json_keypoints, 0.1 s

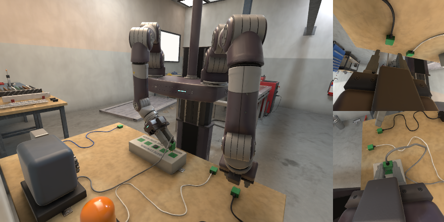R 300 123 107, 3 79 -62, 100 -4 1, 25. L 283 396 69, -58 -3 -82, 4 -100 0, 48. Base. Camera 786 470 436, -76 -58 -30, -62 79 3
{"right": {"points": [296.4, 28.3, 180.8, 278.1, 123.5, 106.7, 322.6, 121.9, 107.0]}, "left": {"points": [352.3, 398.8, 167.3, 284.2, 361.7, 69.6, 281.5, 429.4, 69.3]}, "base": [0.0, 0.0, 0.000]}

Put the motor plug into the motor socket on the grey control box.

{"right": {"points": [294.3, 28.6, 175.0, 287.4, 123.8, 101.7, 307.5, 123.3, 101.9]}, "left": {"points": [352.1, 398.9, 167.3, 284.0, 361.9, 69.7, 281.4, 429.5, 69.3]}, "base": [0.0, 0.2, 0.000]}
